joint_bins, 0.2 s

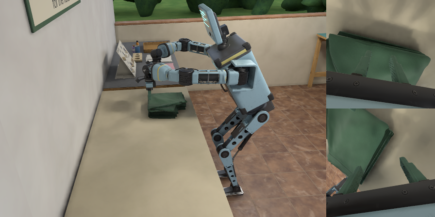R joints 125 43 -97 87 115 -69 -6, 575 -167 946, 1 46 -89, 72 -62 -31, 83. L joints 120 3 -94 50 92 -87 47, 641 35 902, 3 1 -100, 0 -100 -1, 40. Torso joints 380. Base. Camera 619 1917 1764, -3 -89 -46, -100 5 -3

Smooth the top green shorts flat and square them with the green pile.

119 139 135 134 134 133 103 203 126 127 128 127 127 130 128 94 128 128 128 128
